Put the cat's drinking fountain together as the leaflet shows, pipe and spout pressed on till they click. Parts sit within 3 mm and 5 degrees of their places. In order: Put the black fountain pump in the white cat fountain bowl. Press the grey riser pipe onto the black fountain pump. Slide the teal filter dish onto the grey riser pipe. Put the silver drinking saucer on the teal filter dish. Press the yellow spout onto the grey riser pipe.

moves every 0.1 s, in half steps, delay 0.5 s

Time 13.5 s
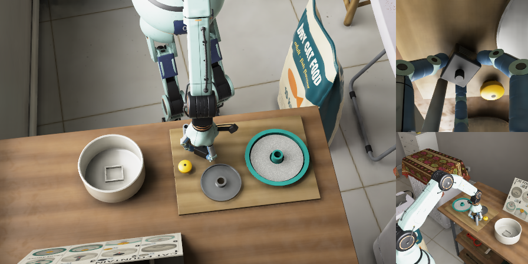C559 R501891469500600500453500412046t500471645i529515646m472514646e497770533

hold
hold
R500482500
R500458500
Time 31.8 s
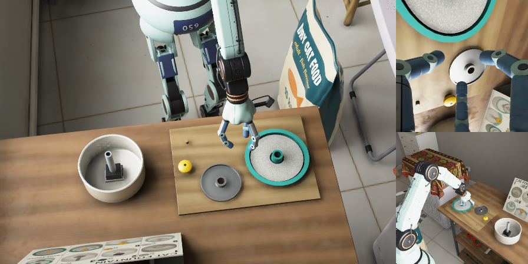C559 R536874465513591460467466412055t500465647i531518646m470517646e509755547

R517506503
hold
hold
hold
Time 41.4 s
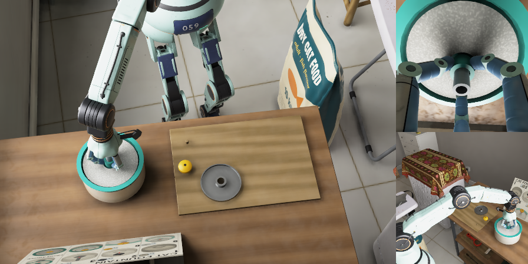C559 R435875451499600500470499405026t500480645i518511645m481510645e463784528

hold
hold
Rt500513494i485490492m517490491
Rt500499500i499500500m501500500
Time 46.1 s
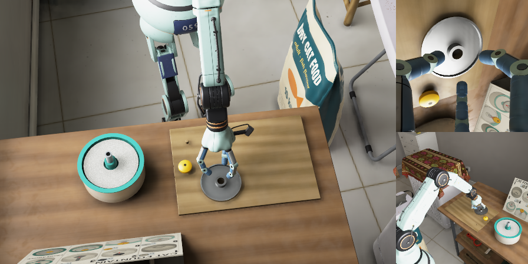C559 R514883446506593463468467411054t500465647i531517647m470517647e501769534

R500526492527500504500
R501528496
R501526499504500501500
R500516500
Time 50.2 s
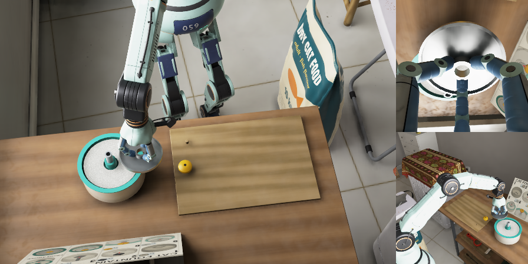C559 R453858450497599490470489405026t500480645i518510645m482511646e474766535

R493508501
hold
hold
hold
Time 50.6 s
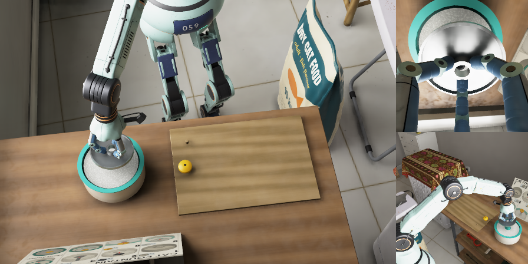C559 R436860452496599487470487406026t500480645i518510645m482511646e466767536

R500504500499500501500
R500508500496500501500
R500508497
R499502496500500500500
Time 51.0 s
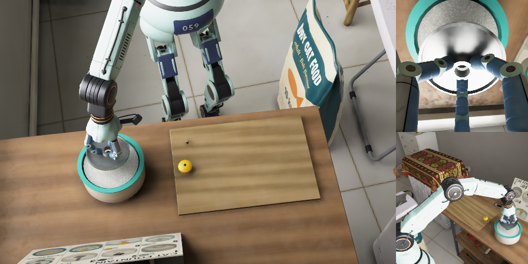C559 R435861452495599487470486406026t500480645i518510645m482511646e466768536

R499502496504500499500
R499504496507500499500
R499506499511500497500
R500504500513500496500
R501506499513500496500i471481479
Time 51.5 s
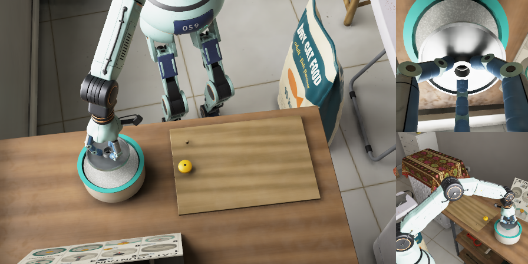C559 R435863452495599486470485406026t500480645i518510645m482511646e466768536

R500504497511500494500
hold
R500502500503500500500
hold
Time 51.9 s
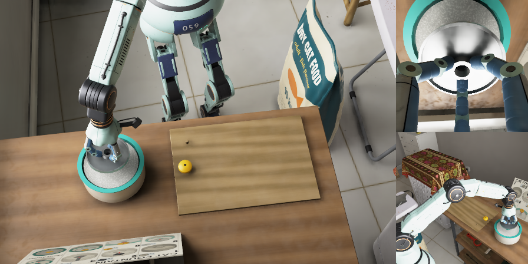C559 R434863451496600492470491405026t500480645i518510645m482511646e465774533

hold
R500508500
R499520501
R500526500
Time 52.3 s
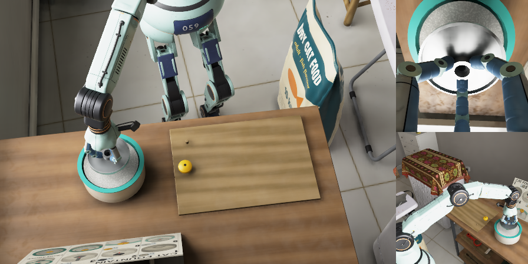C559 R434864451499600499470499405026t500480645i518510645m482511646e463779530

R500526500
R500524500
R500516500
R500508500
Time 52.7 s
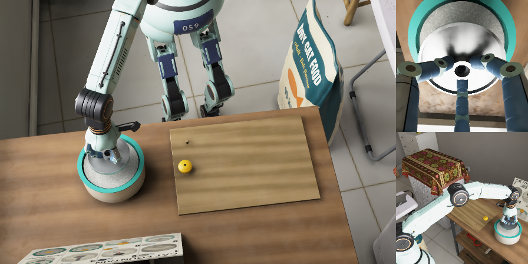C559 R435866451499600499470499405026t500480645i518510645m482511646e463780530

hold
hold
Rt500513494i484490491m518489490
Rt500499500i499500500m501500500
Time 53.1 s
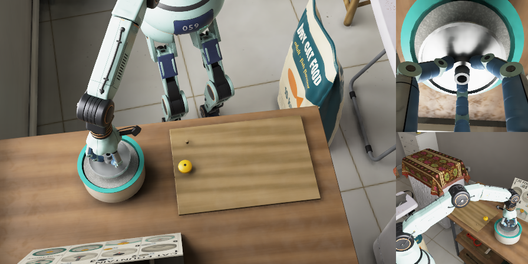C559 R434871451499600499470499405026t500480645i518510645m482511646e463782529

Rt500498500i502501500m498501500
Rt500496500i503502500m497502500
Rt500490500i509505500m491505500
Rt500482500i516509500m484509500
Rt500481500i517510500m483509500
Rt500484500i515509500m485508500
Rt500497501i510506501m490505500
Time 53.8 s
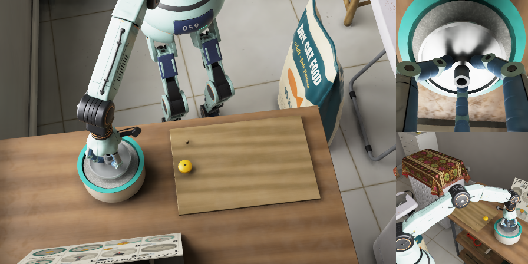C559 R434872451499600499470499405030t500477646i520511646m480512646e463782529

Rt500504501
Rt500503501i500500501m501500500
Rt500514497i480488496m521488496
Rt500525492i465480487m536479487
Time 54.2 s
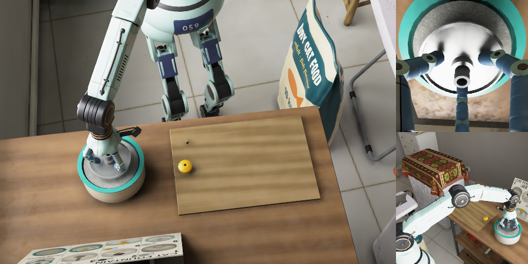C559 R434872451499600499470499405064t500459646i534519645m466520646e463782529

Rt500529489i461478481m538478482
Rt500491503i511506504m490506504
R500498500t500483505i520512507m481512507
R500496500t500481505i523514507m479514507
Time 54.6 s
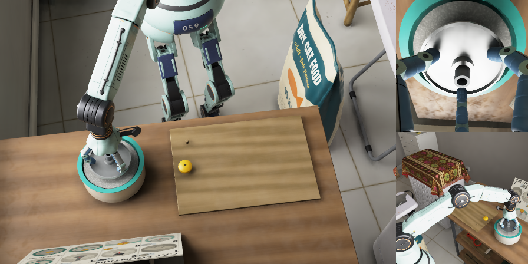C559 R434872451499600499470499405072t500459647i539523646m460523646e463782529

Rt500491502i511507502m490506502
R500492500t500499500i505504501m499500500
R500478500501500499500t500503499
R510460501499500499500i498499500m503498500
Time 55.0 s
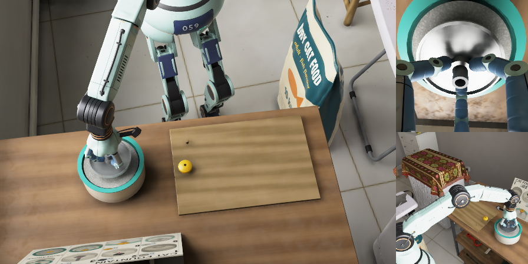C559 R434872451499600499470499405036t500471644i521512643m478512643e463782529

R528446503494500500500i497498500
R551452509486500500500t500501500i497497499
R571474512475500503500i498498499
R579494515466500505500
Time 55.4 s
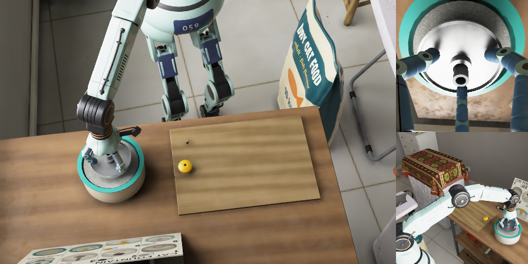C559 R434870451499600500470499405068t500459647i537522647m464521647e463781529

R583506516465500504500
R583516516463500503500
R579524515463500505500
R579532515472500503500
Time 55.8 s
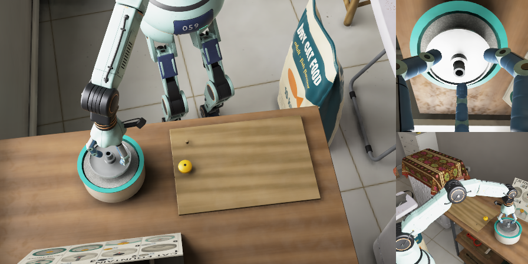C559 R442861452499600491470491405063t500461646i535520647m466519647e470766536

R585542515489500497500
R585552512500498494500
R579556509504498493500
R566550508504498493500
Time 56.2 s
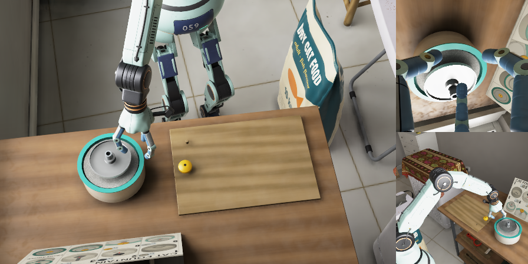C559 R461863455496593464470465411062t500461646i534519646m466519647e481752546

R548540506504498496500
R528524503503500497500
R513510502
hold
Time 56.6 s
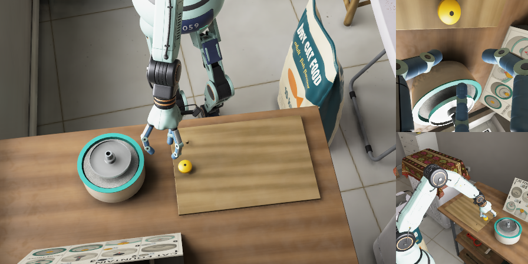C559 R479873458497590457470458414062t500461646i534519646m466519647e488755543

hold
R500508494513500499500
R502516487527500499500
R499520484534500500500
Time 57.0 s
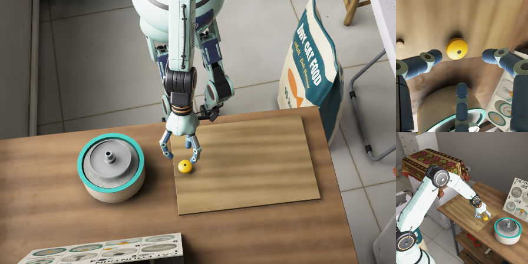C559 R488880459500591459469461413062t500461646i534519646m466519647e491758541

R499520484534500500500
R500522486534500500500
R500524486531498500500
R500528489523500500500
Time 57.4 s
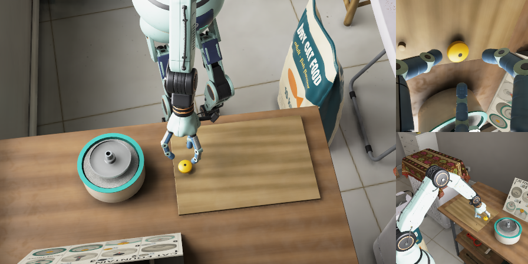C559 R488881459501594466469468411062t500461646i534519646m466519647e490761538

R500532494514500500500
R500530497
R500524500
R500514500
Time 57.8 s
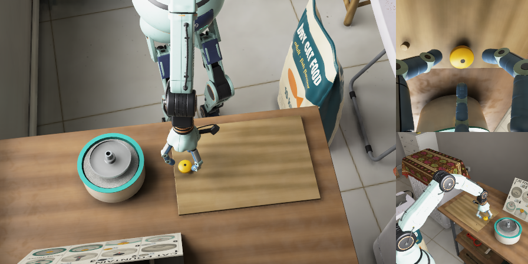C559 R488886456500600491470491405062t500461646i534519646m466519647e490774530

hold
hold
hold
Rt500511500i490495500m511494499
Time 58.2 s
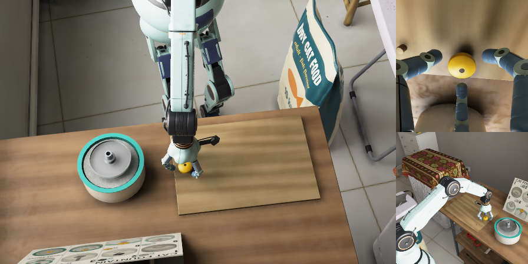C559 R488893455500600500470500405062t500461646i534519646m466519647e490781526

hold
Rt500511500i490494500m511494499
Rt500504500i491495500m505497500
Rt500504500i496498500m504498500
Rt500505499i494497498m506496498
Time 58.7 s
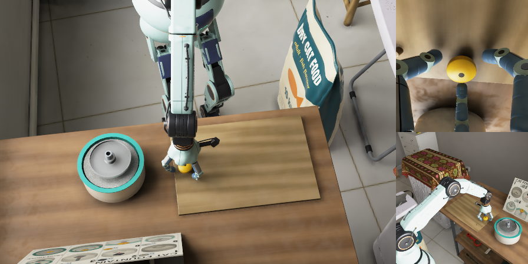C559 R488894455500600500470500405061t500462646i534519646m467519647e490782526

Rt500516493i482489490m520489490
Rt500521490i475485485m526485484
R500492500t500519491i477486487m524486486
R500476500
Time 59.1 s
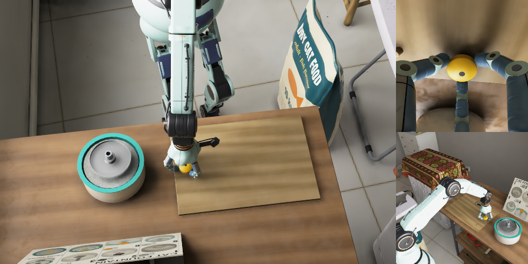C559 R488894455500600500470500405038t500472647i523514647m477514647e490782526

R500464500t500520491i476486486m524485486
R500458500
R500468500
R500484500
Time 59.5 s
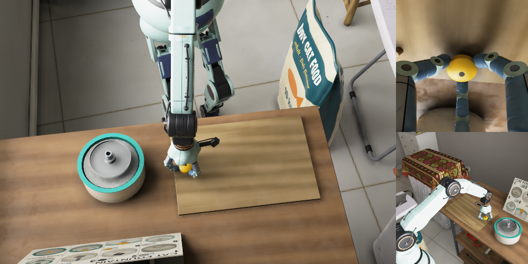C559 R488893455500600500470500405035t500475646i522513646m479513646e490781526

hold
hold
hold
R487490498
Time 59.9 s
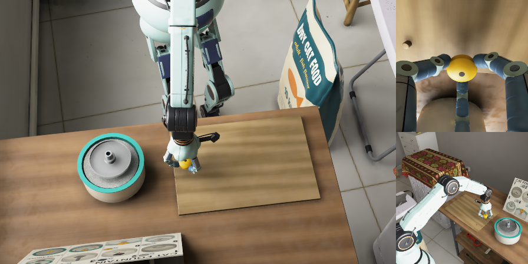C559 R488885455500600500470500405035t500475646i522513646m479513646e490776528

R470476498499500501500
R451460498496500501500
R435448497496500501500
R424440497496500501500
R421436497496500501500
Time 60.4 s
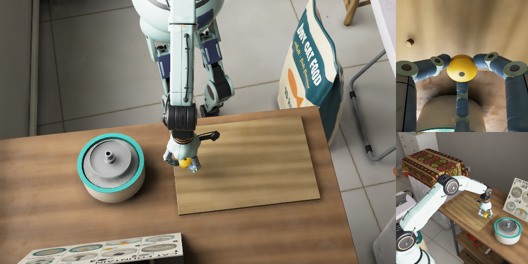C559 R488885455500600500470500405035t500475646i522513646m479513646e489776528

R417436498496500501500
R414442498494500503500
R410450496494500503500m524484486
R405458495494500503500
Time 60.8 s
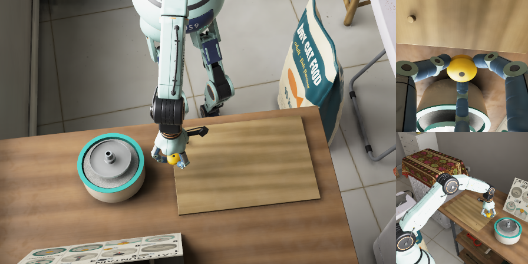C559 R476875454499600497470497405035t500475646i522513646m479513646e483770532

R405478495496500501500
R414496498496500501500
R436512498496500501500t500521490i475485485m525483485
R465520498496502501500i474485485m526483484
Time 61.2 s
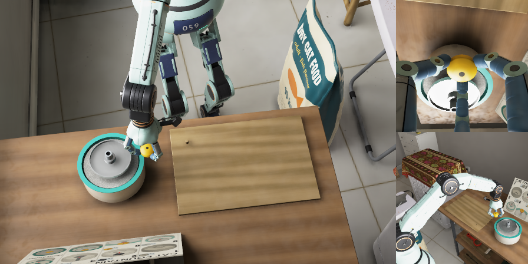C559 R457862454498600493470492405035t500475646i522513646m479513646e475765536

R486514500t500522489i474484484
R496504501t500523489i473484484m527482483
Ri473483483m528482482
Rt500524488i472483482
